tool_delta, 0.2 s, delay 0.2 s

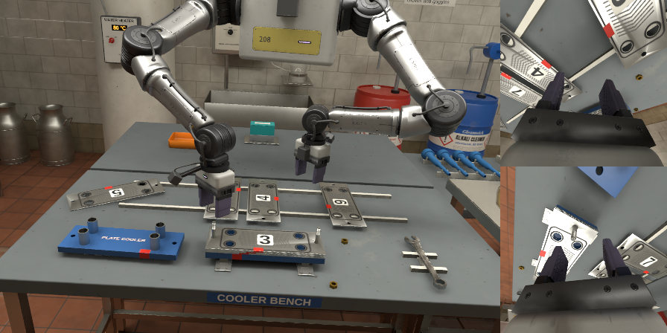R -64 479 868, 0 100 0, -63 0 77, 59. L 202 477 1086, -1 100 0, 64 0 -77, 59. Base. Camera 606, 2 39 92, 100 -5 0

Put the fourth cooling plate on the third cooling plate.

R454490501500500463500 L530399501500501462500 B500500500
